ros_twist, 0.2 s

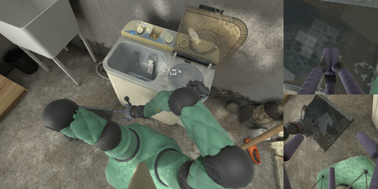R 213 271 584, -10 72 -69, 99 3 -11, 102. L 80 525 349, 34 38 -86, 81 -58 7, 2. Camera 27 28 1459, 38 17 -91, 41 -91 0

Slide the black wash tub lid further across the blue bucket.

right_twist: {linear: {x: 0.078, y: -0.132, z: 0.189}, angular: {x: 0.04, y: -0.34, z: 0.05}}
right_gripper: {position: 0.102}
left_twist: {linear: {x: 0.079, y: -0.198, z: 0.003}, angular: {x: 0.13, y: -0.06, z: -0.17}}
left_gripper: {position: 0.000}
